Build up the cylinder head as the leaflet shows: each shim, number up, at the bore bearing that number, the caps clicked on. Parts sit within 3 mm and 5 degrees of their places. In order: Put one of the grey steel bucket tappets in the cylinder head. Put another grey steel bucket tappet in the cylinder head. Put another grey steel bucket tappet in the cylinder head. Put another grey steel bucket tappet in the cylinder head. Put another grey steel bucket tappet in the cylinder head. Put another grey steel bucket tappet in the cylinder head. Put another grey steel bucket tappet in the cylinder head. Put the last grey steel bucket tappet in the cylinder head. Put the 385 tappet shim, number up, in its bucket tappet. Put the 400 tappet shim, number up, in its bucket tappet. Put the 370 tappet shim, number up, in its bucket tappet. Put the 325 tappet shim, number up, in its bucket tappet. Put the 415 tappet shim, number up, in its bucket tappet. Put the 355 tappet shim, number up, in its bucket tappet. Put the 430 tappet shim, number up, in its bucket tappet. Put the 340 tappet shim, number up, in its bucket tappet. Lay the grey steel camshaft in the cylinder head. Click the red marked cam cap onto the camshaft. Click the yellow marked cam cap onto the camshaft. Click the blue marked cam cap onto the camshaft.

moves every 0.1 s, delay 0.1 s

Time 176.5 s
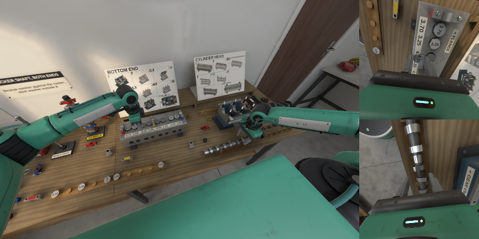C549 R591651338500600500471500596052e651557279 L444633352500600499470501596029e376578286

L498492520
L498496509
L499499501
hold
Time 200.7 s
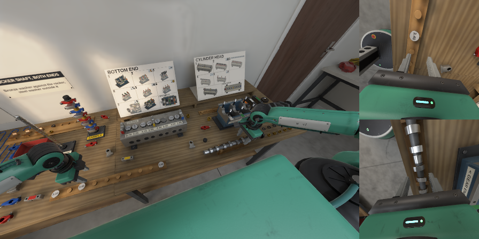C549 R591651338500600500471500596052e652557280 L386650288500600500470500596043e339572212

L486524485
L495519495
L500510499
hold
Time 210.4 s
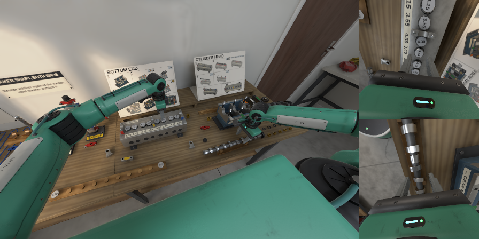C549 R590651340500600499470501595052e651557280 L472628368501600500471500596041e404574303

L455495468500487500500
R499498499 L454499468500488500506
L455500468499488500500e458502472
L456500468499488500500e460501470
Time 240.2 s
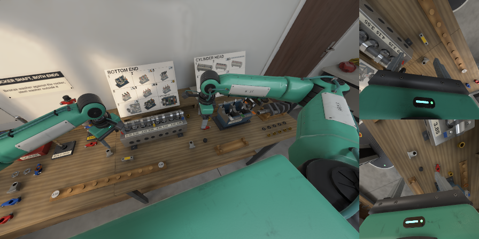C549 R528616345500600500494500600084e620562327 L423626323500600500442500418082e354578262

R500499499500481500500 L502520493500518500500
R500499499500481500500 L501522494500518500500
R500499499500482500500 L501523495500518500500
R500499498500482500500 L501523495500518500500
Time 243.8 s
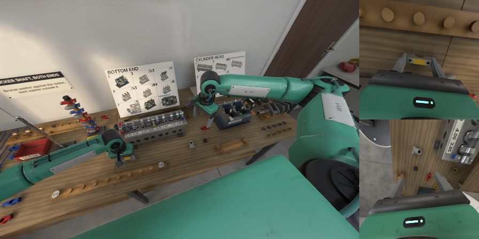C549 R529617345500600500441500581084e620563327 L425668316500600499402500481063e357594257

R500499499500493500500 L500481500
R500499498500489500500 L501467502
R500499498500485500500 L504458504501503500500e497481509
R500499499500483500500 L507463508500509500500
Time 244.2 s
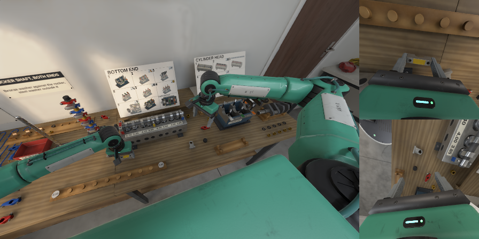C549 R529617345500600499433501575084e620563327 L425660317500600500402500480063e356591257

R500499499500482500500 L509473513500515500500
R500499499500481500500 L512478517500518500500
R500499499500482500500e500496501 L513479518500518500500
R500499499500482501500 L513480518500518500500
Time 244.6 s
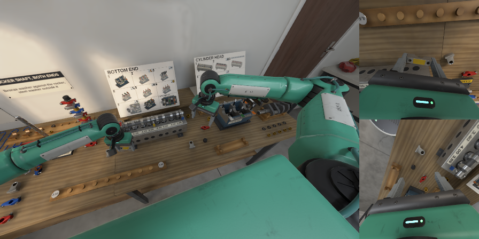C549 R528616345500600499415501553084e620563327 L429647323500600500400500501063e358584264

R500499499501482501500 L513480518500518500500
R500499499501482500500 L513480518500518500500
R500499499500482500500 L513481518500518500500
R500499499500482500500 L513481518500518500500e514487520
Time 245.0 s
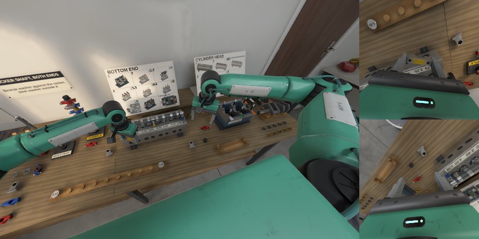C549 R528616345500600500404500528084e620561326 L435638331500600500404500528063e363580273

R500499498500482500500 L513482518501518500500e515487520
R500499498500481500500 L514484519501518500500
R500499499500482500500 L514486520500518500500
R499499499501483500500 L514487520500518500500
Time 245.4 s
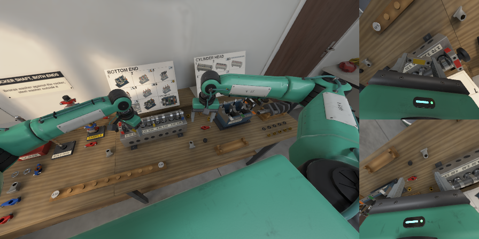C549 R529616345499600499400499500084e620561326 L441631340500600500416500554063e369574281

R499499499501483500500 L514488520501518500500
R500499498500487500500 L514489520501518500500
R500499498500492500500 L515491521500518500500
L516493522500518500500
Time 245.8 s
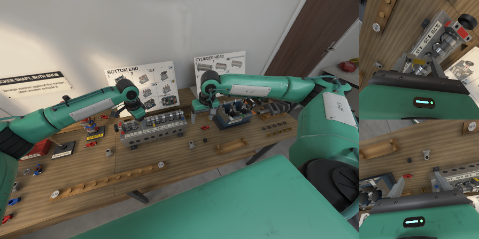C549 R529616345499600500403499476084e620562326 L448626349500600500434500575063e377571289

L516494522501518500500
L515496522501518500500
L514497521501517500500
L511498516501513500500e519493512
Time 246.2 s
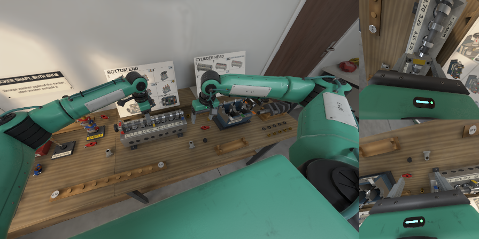C549 R529616345499600500404499473084e620562326 L455624359500600499457500590063e387569296

L507498510501508500500e513494508
Le508499504
L500499499500501500500
hold
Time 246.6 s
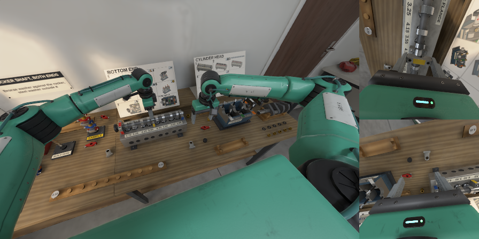C549 R528616345499600500404499473084e620562326 L459624365500600500470500595063e393567299

hold
L500507498
L501515498
L501519497
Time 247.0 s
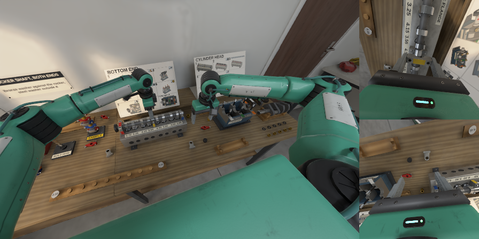C549 R528616345499600500404499473084e620562326 L459625365499600500470500596063e393568299

L500516497
L499509498
L499502499500500501500
hold
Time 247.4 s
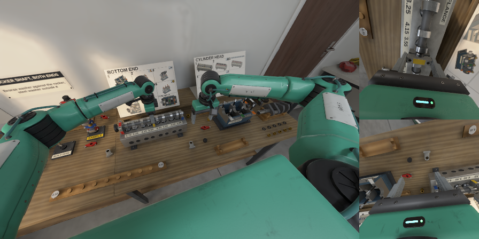C549 R529616345499600500404499473084e620562326 L459632364499600500470500596063e394572299

L500499498500500500500
hold
L499501498
L499503499
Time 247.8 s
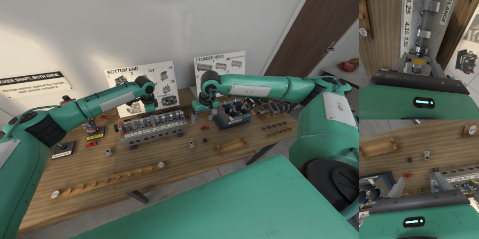C549 R528616345499600500404499473084e620562326 L459632364499600500470500596063e394572299

L499504499
L500504498
L500504498
L499505498
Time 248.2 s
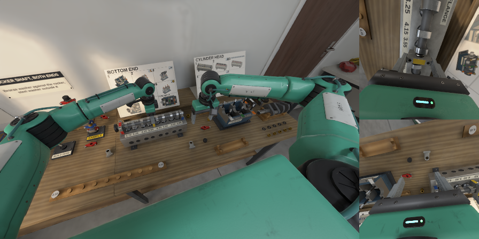C549 R528616345499600500404499473084e620562326 L459634364499600500470500596063e394573299

L499505498
R499499499 L499507499
L499509499
L499511498
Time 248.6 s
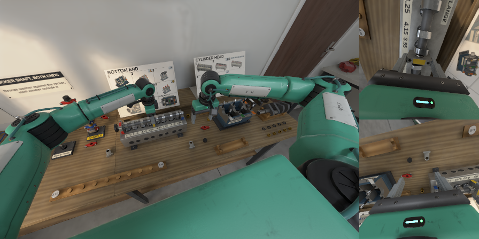C549 R528616345499600500404499473084e620562327 L459635365499600500470500596063e394574299

L499513498
L499500500500500500500
hold
hold
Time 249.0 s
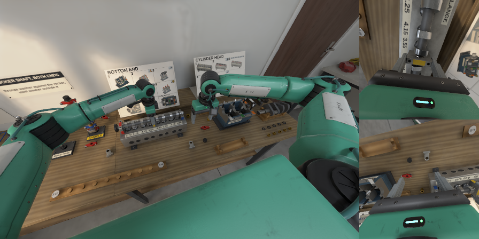C549 R528617345499600500404499473084e620562327 L459636364499600499470500595063e394574299

hold
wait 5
L499499499500500500500
hold
hold
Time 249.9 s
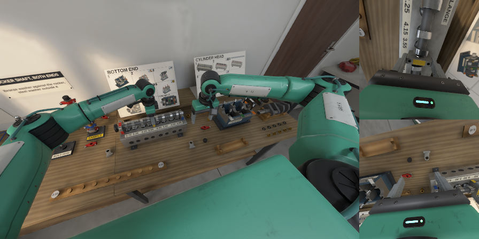C549 R528616345499600500404499473084e620562326 L459636364499600499470500595063e394574299

hold
L500499499500500500513
hold
hold
L499499498
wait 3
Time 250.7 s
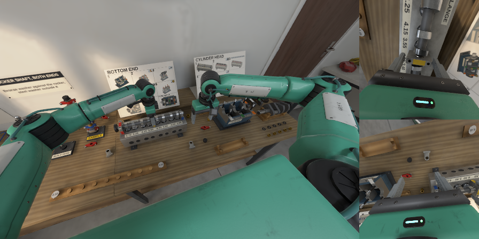C549 R528616345499600500404499473084e620562326 L459636364499600499470500595076e394574299

L499491499
L499482500
L500472499
L500467498
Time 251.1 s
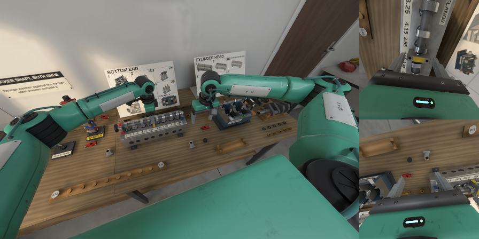C549 R528616345499600500404499473084e620562326 L459631364499600499470500595076e394573299

L499471499501500500500
L499481498
L500490499
hold
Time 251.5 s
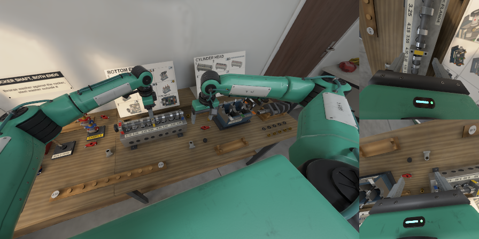C549 R528616345499600500404499473084e620562326 L459620364499600500470499595076e393568299

hold
hold
B499496503
B497486511
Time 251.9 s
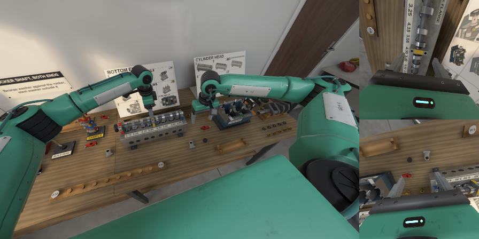C549 R528616345499600500404499473084e620562326 L459620364499600500470500595076e393567299

B495472523
B493459533
B491449540
B490444544
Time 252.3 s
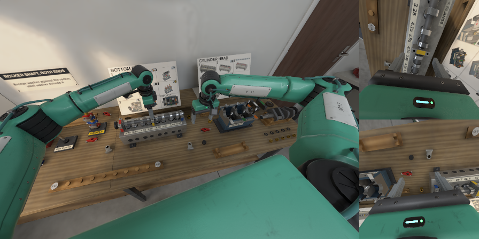C549 R529616345500600500404500473084e620562324 L460620364499600500470500595076e393567301

L501499499 B491445543
B492450540
B493460533
B495473523
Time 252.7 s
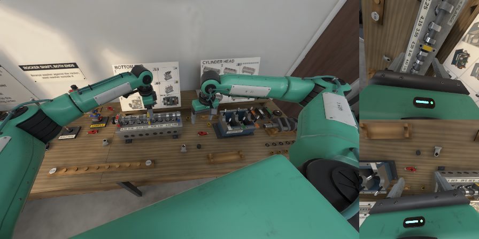C549 R528617345499600500404499473084e618562324 L458620364499600500470500595076e391567301

B498488510
hold
hold
hold
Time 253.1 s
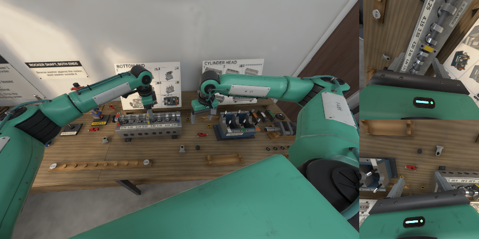C549 R528616344500600500404499473084e619562327 L458620364499600500470500595076e393567299

hold
hold
hold
hold
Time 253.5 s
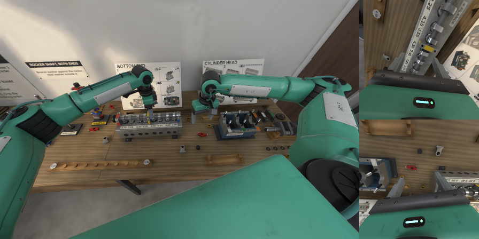C549 R528616345499600500404499473084e619562326 L459620364499600500470500595076e393567299

hold
hold
R507499503 L495499493
R516499510499501500500 L489498486500500500504
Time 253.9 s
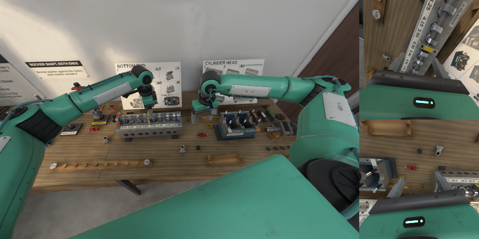C549 R529616345499600500404499473084e620562326 L459620364499600500470500595076e393567299

R527499518499502500500 L480497477
R537499524499503499500 L472496468500500500503
R542499527498503499500 L468496463
R544499529498503499500 L466496462500500499503
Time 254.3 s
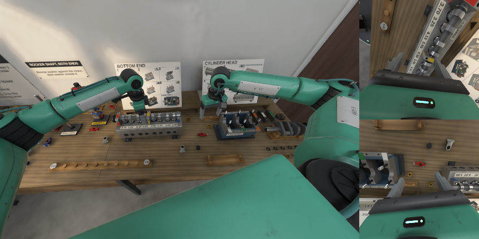C549 R542616354500600497403499476084e627561320 L449619353499600500470499595083e382568293

R544500530498503499500 L466496462e464498469
R544501530498503499500 L466496462499500500503e465495467
R544504529498503499500 L467496462
R544508529499503499500 L466496461500500500504
